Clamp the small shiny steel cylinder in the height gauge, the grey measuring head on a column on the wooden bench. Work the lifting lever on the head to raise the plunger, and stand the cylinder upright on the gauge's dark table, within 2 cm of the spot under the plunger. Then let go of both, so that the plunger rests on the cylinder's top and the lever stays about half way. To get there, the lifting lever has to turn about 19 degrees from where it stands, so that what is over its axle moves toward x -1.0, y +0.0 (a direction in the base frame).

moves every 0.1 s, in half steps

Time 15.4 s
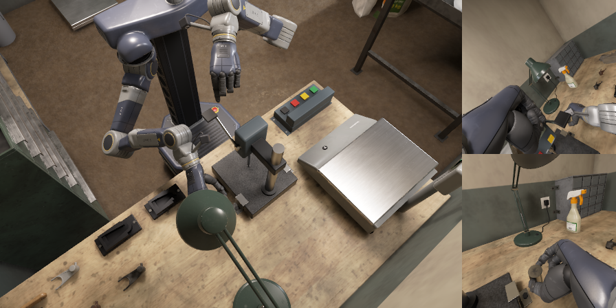C563 R488740330569567472478482404013t516527624i517566625m506545563r489543556l478541551e397754387 L489677377496589454502546589000t521456581i518452625m506457575r490460566l478461560e541695458

R444500592502506502500e461526528 L452504462484522495500
R456500598502508502500e473520521 L477540483492512498500
R484502601502510502500e500514506 L494560500
R518506601502510502500e535502487 L500558510
R546508592500510502500e567490471 L497554514
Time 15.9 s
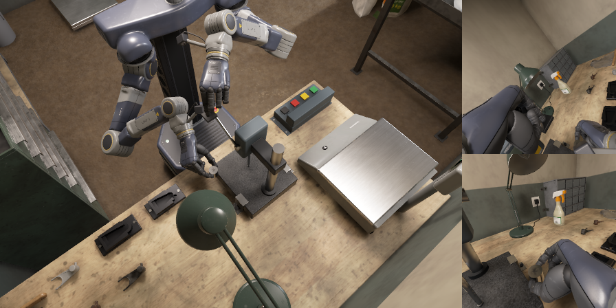C563 R483741356566567466470483406013t516527624i517566625m506545563r489543556l478541551e394759391 L484688373494587450510550586000t521456581i518452625m506456575r490460566l478461560e541703456

R563506575500510500500e590482466 L493558514
R566506559502510500500e595480470 L493562512
R558504544500508502500e585482480 L496560508i499500500
R545502534500506502500e567486489 L498552504
R531500525e546490494 L500536502i500502499
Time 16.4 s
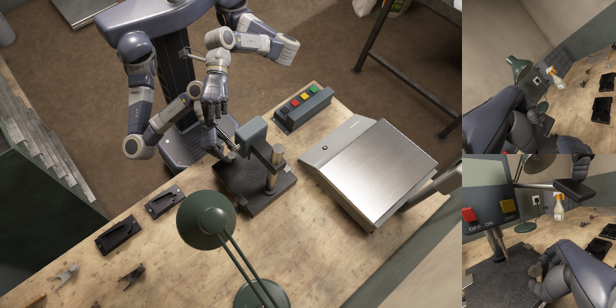C563 R498743368563567461463483409013t516527624i517566625m506545563r489543556l478541551e415755384 L482703375494587450510550586000t521456581i517452625m506457575r490460566l478461560e546713456

R517500515 L500522502i500501499
R508500508500500500500 Li500501500
R502498504 Li500501500
Li499500500
hold
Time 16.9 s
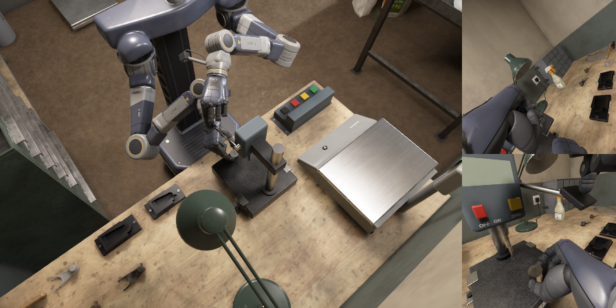C563 R500743369563567461462483409013t516527624i517566625m506545563r489543556l478541551e419754384 L482705375494587450510550586000t521456581i518455624m506457575r490460566l478461560e546715457

Li499498500
hold
R500500500
hold
hold
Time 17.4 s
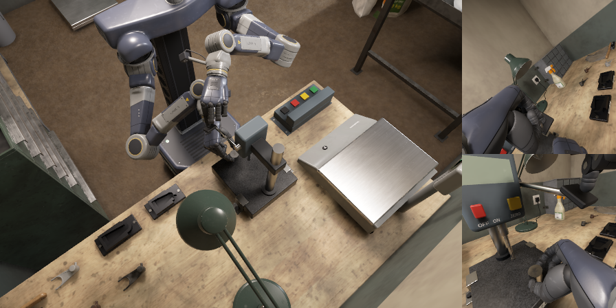C563 R500743369563567461462483409013t516527624i517566625m506545563r489543556l478541551e419754384 L482705375494587451510550586000t521456581i518455624m506457575r490460566l478461560e546715457

Li499497501
hold
R502498502
R512498497 Li499496501
R524498489
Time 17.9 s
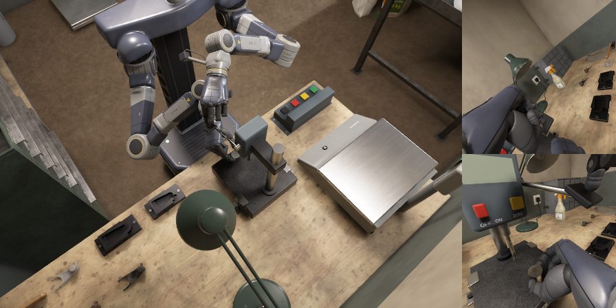C563 R501744368563567461462483409013t516527624i517566625m506545563r489543556l478541551e419754384 L482705375494587450510550586000t521456581i518454624m506457575r490460566l478461560e546715457

R539500480 Li499496501
R545502476e524488497 Li499495502
R541502480t505527490e522488497
R531504485e516494499 Li499494502
R516508491
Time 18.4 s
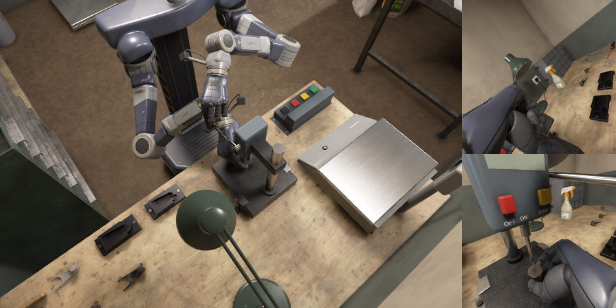C563 R511745362563567461462483409013t517527624i517566625m506545563r489543556l478541551e425752384 L482705375494587451510550586000t521456581i517451625m506457575r490460566l478461560e546715457

R506510498 Li499497501
R500506502
hold
R500500502
Rt502527490
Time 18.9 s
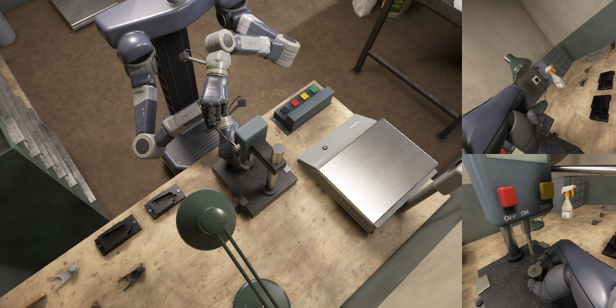C563 R512746362563567461462483409013t518527624i517566625m506545563r489543556l478541551e425753384 L482705375494587450510550586000t521456581i517451625m506457575r490460566l478461560e546715457

Rt501520494i501481494 L500498502
Rt500507498i500493498 L502488504i499499500
Rt500499500i501501500 L502478504
Rt500498500i501502500 L500472502
Rt500497500i501503500 L500472502
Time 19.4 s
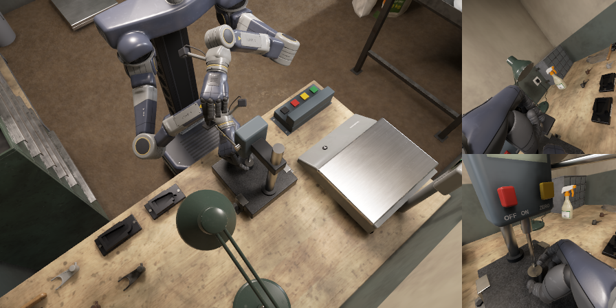C563 R512746362563567461462483409017t518525624i517569625m506545563r489543556l478541551e425753384 L482700375494587451510550586000t521456581i517451625m506457575r490460566l478461560e545713456

Rt500496500i500504500 L502474502i500501500
R498498504t499494500i500506500m500499504r500499502l500499502 L502478500i500502500
R492496508t498488500i499512500m500500506r500498506l501498505 L502480500i500501500
R481494513t498495500i499504500m500500506r500499504l500499504 L500480502498500500500
R469490521t498492500i499507500m500500506r501497504 L500474504
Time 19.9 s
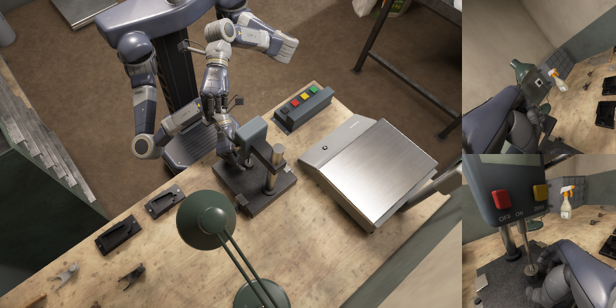C563 R509746364563567461462483409031t516515624i516578625m506544569r490542560l478540555e424753384 L483694375494586450510550586000t521456581i517452625m506457575r490460566l478461560e544709456

R459488526t499497500i499503500m500499505r501498504l500500502 L498464508
R451482532t499494500i499506500m500499504e478498499 L495452516
R447476534t500498500i500503500r500500502e476490495 L497444524
R444472536t500497500i500503500r500500502l501500502 L499438534
R446470536t500498500l501499503e484484493 L500438542
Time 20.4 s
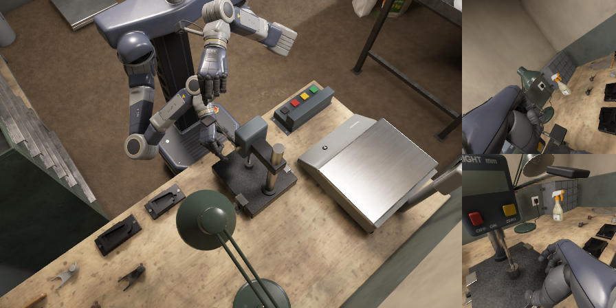C563 R495740372563567461462483409039t515509624i515584625m506543574r491539565l479540558e418753384 L482680380494586450510550586000t521456581i517452625m506457575r490460566l478461560e541701456

R457470530e471440477 L498444540
R465474525r499501501e457406470 L501456534e484486495
R473482517e463420480 L501468524e483500487
R482490511e476450491 L499480516e486500489
R492494508500500500500e490476498 L500490508
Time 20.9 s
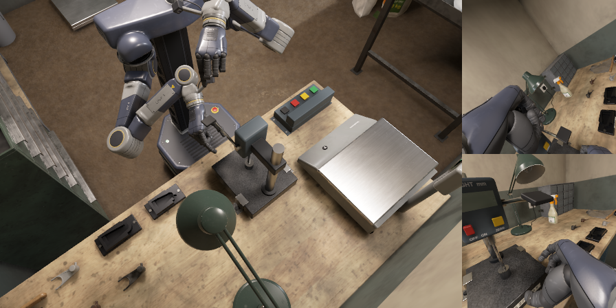C563 R487735377563567461462483409041t515508624i515585625m506543574r490540566l479539560e410736379 L482671387494586450510550586000t521456581i517452625m506457575r490460566l478461560e538697456

L500496506
hold
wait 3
L500498506
hold
hold
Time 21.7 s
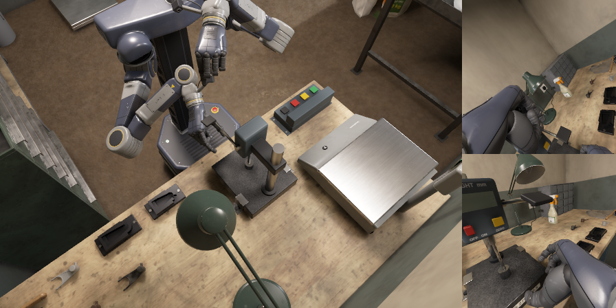C563 R487735377563567461462483409041t515508624i515585625m506543574r490540566l479539560e409735379 L482671387494586450510550586000t521456581i517452625m506457575r490460566l478461560e538697456

hold
hold
hold
hold
hold
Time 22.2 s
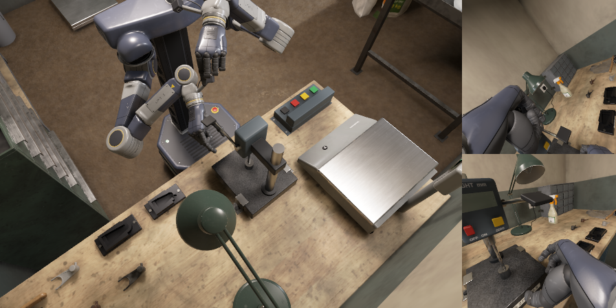C563 R487735377563567461462483409041t515508624i515585625m506543574r490540566l479539560e409735379 L482671387494586450510550586000t521456581i517452625m506457575r490460566l478461560e538697456

hold
hold
hold
hold
hold
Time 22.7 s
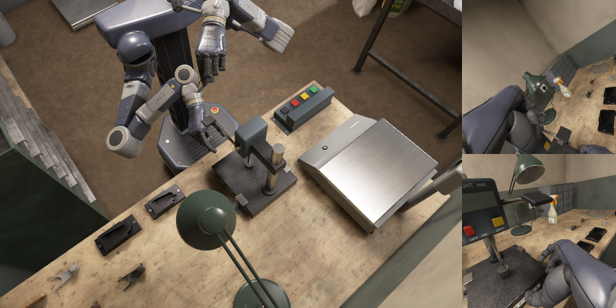C563 R487735377563567461462483409041t515508624i515585625m506543574r490540566l479539560e409735379 L482671387494586450510550586000t521456581i517452625m506457575r490460566l478461560e538697456

done
